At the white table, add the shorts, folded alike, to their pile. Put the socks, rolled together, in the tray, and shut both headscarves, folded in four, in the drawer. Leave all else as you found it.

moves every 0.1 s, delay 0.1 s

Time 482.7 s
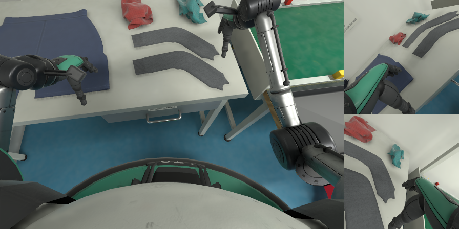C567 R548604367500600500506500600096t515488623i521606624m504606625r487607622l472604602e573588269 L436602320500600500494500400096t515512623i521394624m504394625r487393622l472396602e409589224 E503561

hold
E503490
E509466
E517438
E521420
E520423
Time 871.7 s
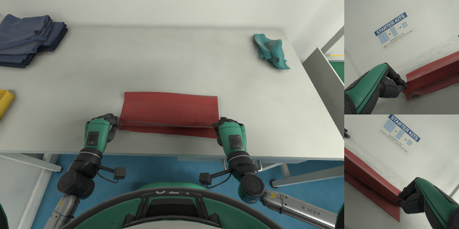C560 R541622309496577564495436577000t515543624i522552626m503549626r487547622l473548609e616572223 L455622311517575564505564424000t512453623i521456623m506448628r487453621l472451610e431581183 E500554

hold
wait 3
L499499500
hold
L499500500
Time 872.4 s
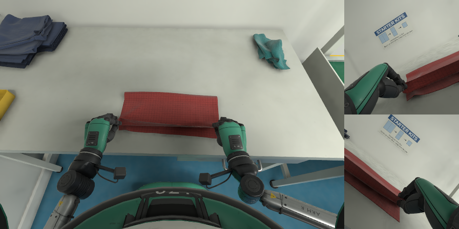C560 R541622310496577564495436576000t515543624i522552626m503549626r487547622l473548609e616572223 L454622311517575564505564424000t512453623i521456623m506448628r487453621l472451610e431581183 E500554

hold
hold
hold
hold
Le493499502
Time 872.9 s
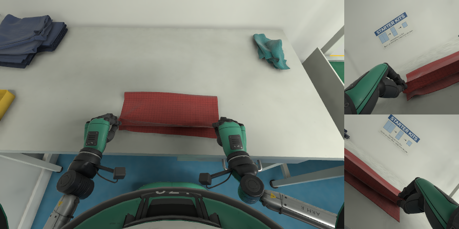C560 R541622310496577564495436576000t515543624i522552626m503549626r487547622l473548609e616572223 L454622311517575564505564424000t512453623i521456623m506448628r487453621l472451610e431581183 E500554

Le487498503
Le482498505
R500501499 L499499500502500500500e493499501
R500502498502500500500 L500500498503500501500e512500496
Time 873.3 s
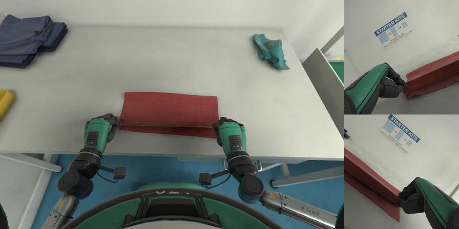C560 R541622310496577564495436576000t515543624i522552626m503549626r487547622l473548609e616572223 L454622311517575564505564423000t512453623i521456623m506448628r487453621l472451610e427580184 E500554

R501503497504500500500 L501503496504499501500e500498498
R501505495506501501500 L502506493505498502500e462493511
R500506495506501501500 L501507492506498503500e444490519
R499506495506500500500 L499508491506497503500e458492517
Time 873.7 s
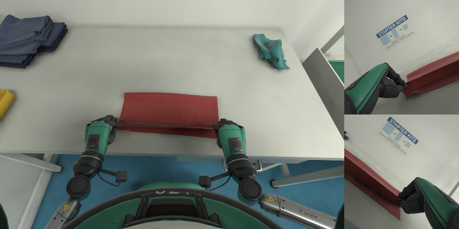C560 R541623309496573568496432573000t515543624i522552626m503549626r487547622l473548609e614573222 L454623310515572568505568427000t512453623i521456623m506448628r487453621l472451610e422579185 E500554

R499505495506499500500 L499506493506498502500
R500505496505500501500 L501504494505498502500
R500503497503500501500 L501502496
hold
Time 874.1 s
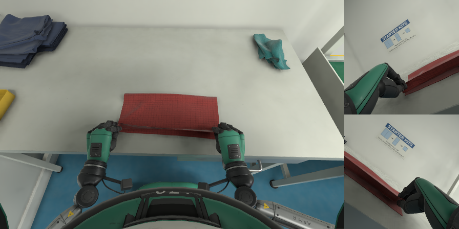C560 R541625307496568574496426567000t515543624i522551626m503549626r487547622l473548609e613574220 L454625307510567574504574433000t512453623i521456623m506448628r487453621l472451610e410577190 E500554

hold
hold
hold
R501499500498500500500t504529485i497480491m502489494r500501500l499501500 L499498500498500500500t507473486m499514493l500499500
